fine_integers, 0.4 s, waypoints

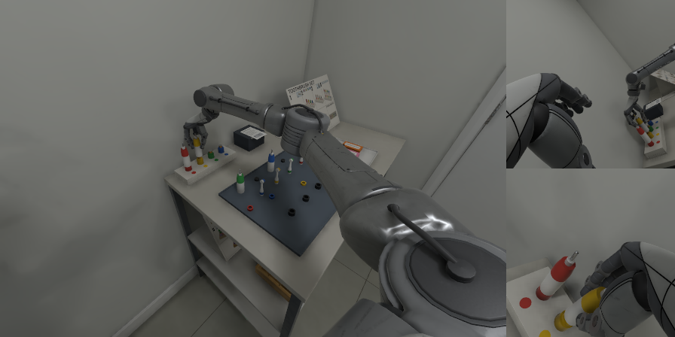R 854 -235 122, 1 2 -100, 73 69 2, 19, tips 16 33 134, 25 69 135, 6 68 135, -11 46 61. L 561 226 369, 42 -51 -75, -44 61 -66, 104, tips 9 10 133, 25 -112 135, 6 -113 135, -11 -113 131. Base. Head -32 37. Camera 130 -46 548, 67 -42 -61, -53 -85 0
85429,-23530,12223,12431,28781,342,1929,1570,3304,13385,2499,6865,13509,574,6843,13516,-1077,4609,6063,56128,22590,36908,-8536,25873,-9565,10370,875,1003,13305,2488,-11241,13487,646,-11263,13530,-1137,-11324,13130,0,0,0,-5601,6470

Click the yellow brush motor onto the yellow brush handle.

85399,-23531,11226,12454,28904,375,495,1370,6155,12285,2355,5434,13027,565,5382,12904,-1075,4567,6052,56118,22479,36936,-8535,25874,-9554,10370,877,992,13309,2490,-11246,13485,646,-11257,13531,-1139,-11328,13127,-5,-16,13,-5472,6453
